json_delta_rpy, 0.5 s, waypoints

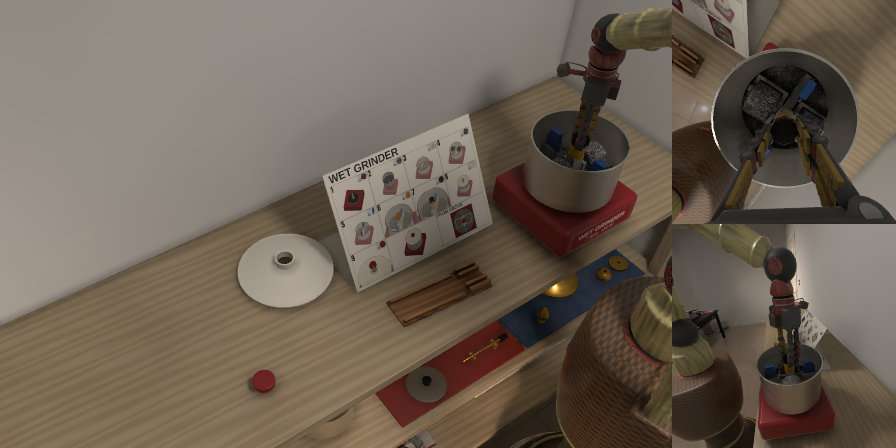R 424 -300 258, -1 0 -100, 34 -94 0, 39. Base. Camera -35 1078 1360, 46 -51 -73, -74 -67 -1

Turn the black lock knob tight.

{"arm": {"position": {"x": 3.1, "y": 0.3, "z": 0.2}, "rotation": {"roll": 0.3, "pitch": -0.5, "yaw": -5.8}, "grip": 0.25}, "base": {"forward": -0.1, "left": -0.1, "turn_left": 0.0}}
